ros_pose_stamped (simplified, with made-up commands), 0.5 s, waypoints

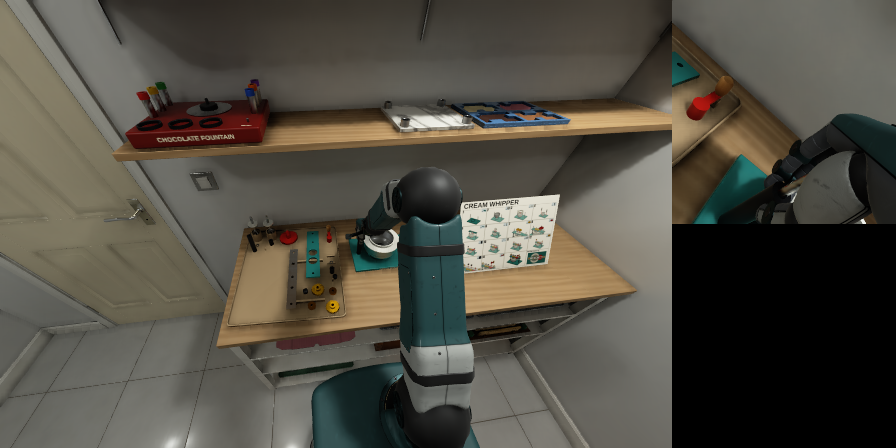R 633 -21 109, 4 -1 -100, 100 -5 4, 10, tips 16 33 124, 24 59 126, 6 56 125. Base. Head -7 44. Camera 21 163 800, 72 -9 -69, -13 -99 0
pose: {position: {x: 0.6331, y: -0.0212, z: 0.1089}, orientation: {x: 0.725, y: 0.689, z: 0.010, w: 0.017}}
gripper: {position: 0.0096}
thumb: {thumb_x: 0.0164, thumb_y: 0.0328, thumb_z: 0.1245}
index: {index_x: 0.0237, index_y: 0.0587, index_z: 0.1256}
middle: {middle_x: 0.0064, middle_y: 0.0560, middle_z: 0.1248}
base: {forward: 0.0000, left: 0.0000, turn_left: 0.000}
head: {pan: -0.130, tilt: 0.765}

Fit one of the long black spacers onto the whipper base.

pose: {position: {x: 0.6334, y: -0.0214, z: 0.1092}, orientation: {x: 0.727, y: 0.687, z: 0.009, w: 0.015}}
gripper: {position: 0.0179}
thumb: {thumb_x: 0.0168, thumb_y: 0.0279, thumb_z: 0.1247}
index: {index_x: 0.0244, index_y: 0.0634, index_z: 0.1259}
middle: {middle_x: 0.0063, middle_y: 0.0616, middle_z: 0.1252}
base: {forward: 0.0000, left: 0.0000, turn_left: 0.001}
